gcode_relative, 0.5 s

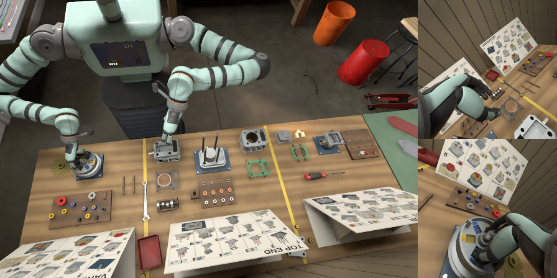R 383 -240 64, 9 17 -98, 88 -48 0, 24, tips 13 15 105, 13 64 105, 5 38 52. L 406 135 279, -5 -26 -97, -98 17 0, 30, tips 13 -18 105, 18 -61 105, 4 -60 105. Base. Camera 775 202 965, -43 10 -89, 14 99 5

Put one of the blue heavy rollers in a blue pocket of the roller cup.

T1 G91 G1 X2.6 Y-1.0 Z31.9 A0.4 B-0.3 C0.0 S24.5
T1 M100 (index) 0.0 1.2 0.0
T1 M100 (middle) 0.0 -2.0 6.1
T2 G91 G1 X0.0 Y0.0 Z0.0 A0.0 B0.0 C0.0 S29.9
